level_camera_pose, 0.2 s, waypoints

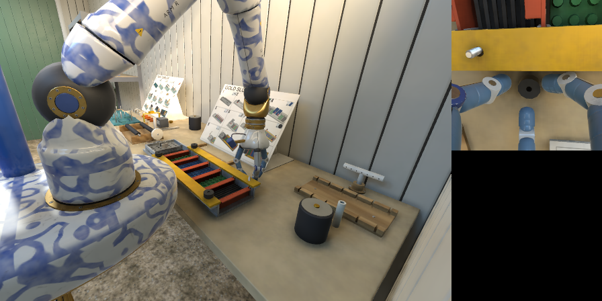R 97 315 574, 2 99 -14, -11 14 98, 37, tips 0 -26 146, 23 13 146, -23 13 146. Base. Camera 348, 2 38 93, 100 -4 0
R524579394502599486489514598037t500500500i500500500m500500500 B500500500

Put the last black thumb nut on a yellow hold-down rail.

R524582394502599486489514598037i499499500
